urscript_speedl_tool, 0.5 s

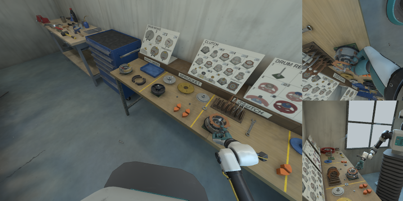R 414 593 302, 22 8 97, -9 99 -6, 0, tips 15 41 124, 17 53 125, 7 45 63, -10 43 56, -22 42 51. Base. Camera 678, 0 75 66, 100 0 0

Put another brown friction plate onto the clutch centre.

speedl(in_tool([0.003, 0.044, 0.005, -0.03, 0.02, -0.02]), a=5)
rq_move(255)
set_thumb([0.000, 0.000, 0.000])
set_index([0.000, 0.000, 0.000])
set_middle([0.000, 0.000, 0.000])
set_ring([0.000, 0.000, 0.000])
set_little([0.000, 0.000, 0.000])
set_base([0.000, 0.000, 0.000])
